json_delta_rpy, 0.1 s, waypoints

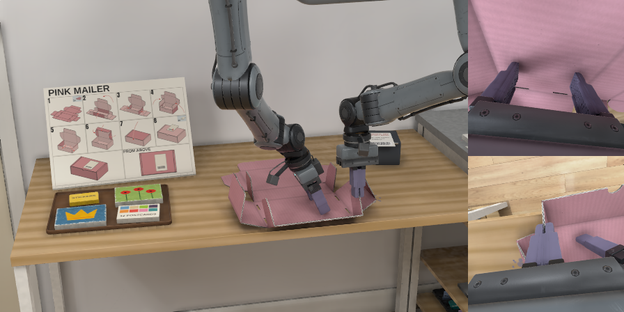R 171 -114 822, -14 0 -99, 1 100 0, 2. L 268 -44 759, -1 -41 -91, 100 -2 0, 80. Base. Camera -1366 534 1585, 91 -19 -37, -22 -98 -2

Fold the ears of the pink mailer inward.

{"right": {"position": {"x": 41.2, "y": 1.0, "z": 0.0}, "rotation": {"roll": 0.0, "pitch": -0.1, "yaw": -0.2}, "grip": 0.04}, "left": {"position": {"x": -1.5, "y": 0.3, "z": -7.6}, "rotation": {"roll": 0.1, "pitch": 0.2, "yaw": -0.2}}, "base": {"forward": 0.6, "left": -0.5, "turn_left": 0.0}}
